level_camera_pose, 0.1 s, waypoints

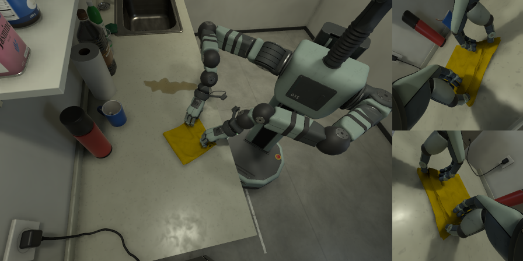R 45 730 462, -3 100 -4, -54 -5 -84, 30, tips 13 18 104, 18 61 106, 3 61 105, -11 61 102. L 110 729 363, -6 100 -1, 99 6 14, 30, tips 12 -18 105, 17 -61 106, 3 -61 105, -11 -61 102. Camera 755, 6 87 49, 100 -7 0
R511683366497600496446495416030t500500500i500500500m500500500r500500500 L528682341494600499599506514030t500500500i500500500m500500500r500500500

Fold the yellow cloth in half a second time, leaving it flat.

R511685366497600495446494416031 L528684341494600499599506514031
